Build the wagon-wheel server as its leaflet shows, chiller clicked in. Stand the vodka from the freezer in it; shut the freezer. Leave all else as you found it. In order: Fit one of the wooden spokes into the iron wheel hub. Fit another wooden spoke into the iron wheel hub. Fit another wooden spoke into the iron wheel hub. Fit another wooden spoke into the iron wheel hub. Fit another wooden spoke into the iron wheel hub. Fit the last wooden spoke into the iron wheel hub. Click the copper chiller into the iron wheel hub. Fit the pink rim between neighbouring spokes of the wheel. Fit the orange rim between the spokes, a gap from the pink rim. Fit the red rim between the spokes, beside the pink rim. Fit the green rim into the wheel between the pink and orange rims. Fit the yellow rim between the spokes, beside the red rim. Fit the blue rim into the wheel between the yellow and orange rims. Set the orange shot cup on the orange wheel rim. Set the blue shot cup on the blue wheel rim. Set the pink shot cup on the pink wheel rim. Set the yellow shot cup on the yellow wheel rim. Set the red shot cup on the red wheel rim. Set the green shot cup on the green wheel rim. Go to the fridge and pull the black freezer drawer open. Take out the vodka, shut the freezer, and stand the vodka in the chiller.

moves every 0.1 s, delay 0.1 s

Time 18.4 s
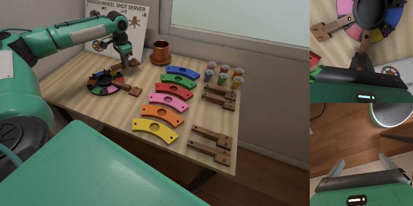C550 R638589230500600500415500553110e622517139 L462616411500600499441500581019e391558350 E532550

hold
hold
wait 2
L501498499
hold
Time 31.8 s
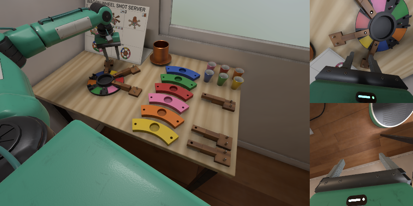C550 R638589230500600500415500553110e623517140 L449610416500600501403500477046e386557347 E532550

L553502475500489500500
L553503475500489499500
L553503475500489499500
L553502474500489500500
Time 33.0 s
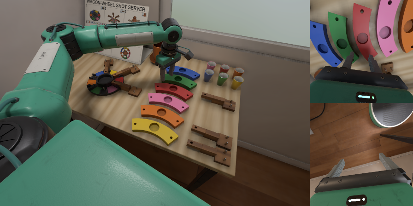C550 R638589230500600500415500553110e622517139 L519614383499600500426500432046e427560366 E532550

L552502476500489500500e551501506
L553503475500489499500e551504503
L553502475500489499500e553504500
L552502475500489500500e553501497
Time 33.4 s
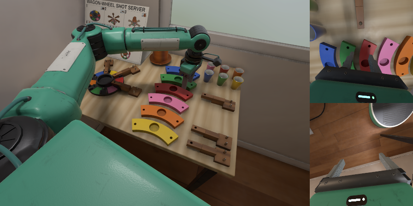C550 R637590230500600500415500553110e622517139 L542616372499600500439499420046e448561369 E532550

L551503476500489500500
L547502478500490499500
L542502479500491499500
L531500485500493499500
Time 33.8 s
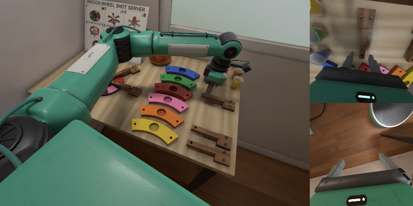C550 R637590230500600500415500553110e622517140 L564617362499600500453499412046e471562366 E532550

L520500490500495499500
L509500495
hold
hold
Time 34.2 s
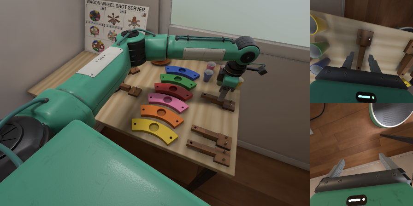C550 R637590230500600500415500553110e621517140 L574618357500600499460499408046e481563364 E532550

hold
hold
hold
L497499500
hold
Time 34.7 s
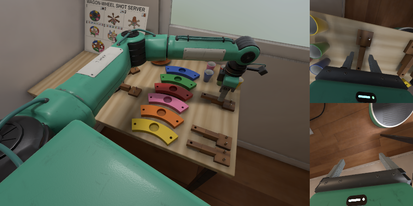C550 R637590230500600500415500553110e622517140 L574618357500600499460499408046e481563363 E532550

hold
hold
L499506499501501500500
L499512498e503503499
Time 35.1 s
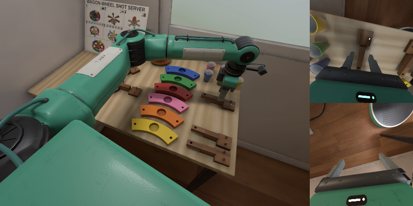C550 R637590230500600500415500553110e622517140 L574618357500600500460500408046e480563364 E532550

L499516498
L499517499
L499516499
L499511499500500500460
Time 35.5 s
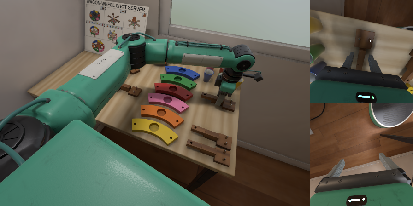C550 R637589230500600500415500553110e622517140 L574625356500600500459500409046e480565363 E532550

L499505500500500500460
L499501500500500500460
L499499500500500500479
L498497500
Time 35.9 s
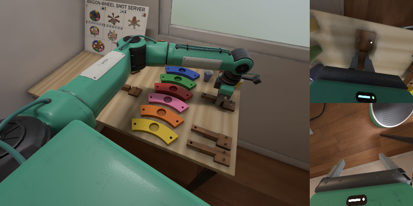C550 R637589230500600500415500553110e622517140 L574628356499600500459500409019e481567363 E532550

L497488500
L493479500501502499500
L477476502501509499500
L459479504500515500500e462486511
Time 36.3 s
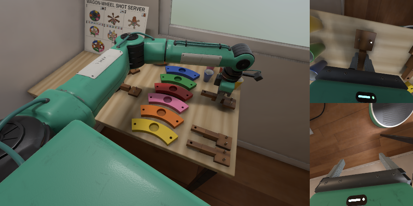C550 R637590230500600500415500553110e621517139 L572622356500600501456501410019e479565364 E532550

L446486506499520500500
L440492506499522501500
L439497506500523501500
L439498506500523501500
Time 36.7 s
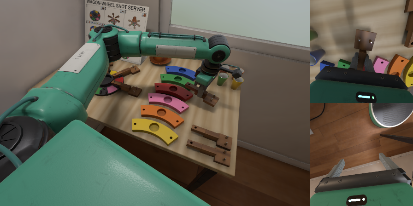C550 R637589230500600500415500553110e622517139 L549617359500600501432501427019e459561368 E532550

L439498506500523500500e441498497
Re502501501 L438498507500524500500e440495494
L438498507500524500500e442494490
Re501505501 L439499506500523501500
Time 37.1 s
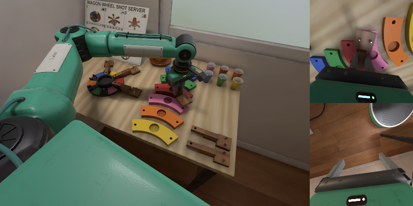C550 R638590230500600500415500553110e622516140 L523617363501600501411501455019e433560368 E532550

L439496506500523501500
L439497506500523501500
L439499506500523501500
L440498507500523500500
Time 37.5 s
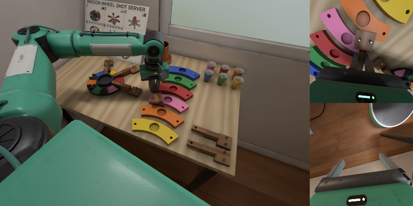C550 R638589230500600500415500553110e622517140 L497616366500600501401501488019e407558360 E532550

L440498506500523500500
L440498506500523501500
L440498506500523501500
L441499506500523501500
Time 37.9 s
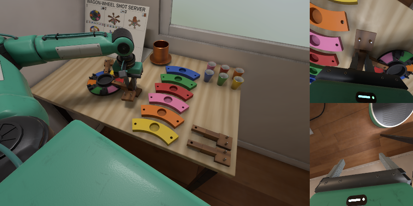C550 R638589230500600500415500553110e622517140 L472615369501600501403501523019e384558345 E532550

L440499506500523501500
L440500506500523501500
L440500506500523500500
L441500506500523500500
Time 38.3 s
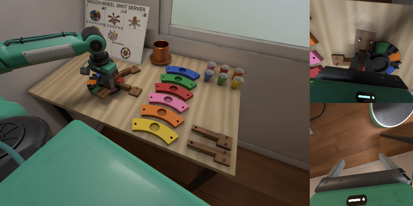C550 R638589230500600500415500553110e623517140 L446615372501600500416501554019e367556326 E532550

L445500505500522501500
L452500505501519501500e485499470
L464499504501514500500e490501478
L476499502500509500500e494502487
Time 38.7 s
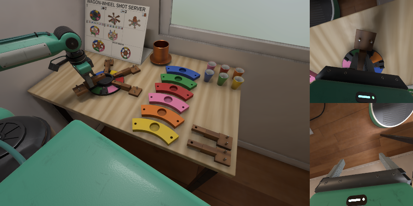C550 R638589230500600500415500553110e623517140 L423615375501600500436500577019e358554310 E532550

L488499500500505501500e498501495
Le500499499
L500499499
hold
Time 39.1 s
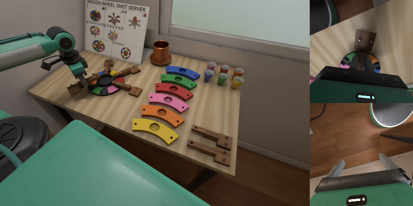C550 R638590230500600500415500553110e623517140 L419616376500600500441500581019e356555306 E532550

hold
hold
hold
L501499499
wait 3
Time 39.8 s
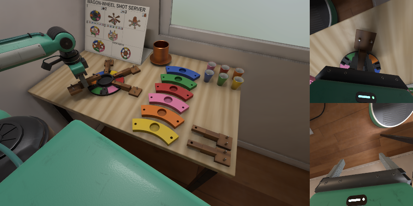C550 R638590230500600500415500553110e623517140 L419616376500600500441500581019e356554306 E532550

L491499497
L482501495
L481507495
L486514496
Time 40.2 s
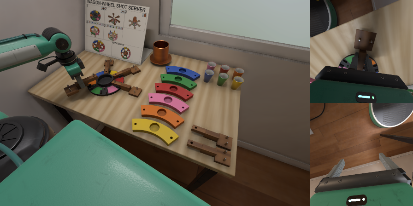C550 R638590230500600500415500553110e623517140 L414617375500600500441500581019e355554303 E532550

L493516498
L498515499
L500513499
L500511499
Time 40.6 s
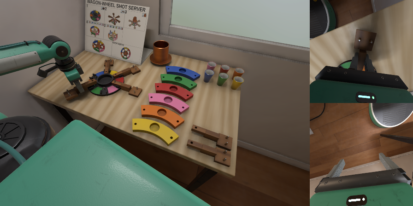C550 R638590231500600500415500553110e623517140 L412624374500600500441500581019e355553302 E532550

L500509499
L500507499
L500504499
hold
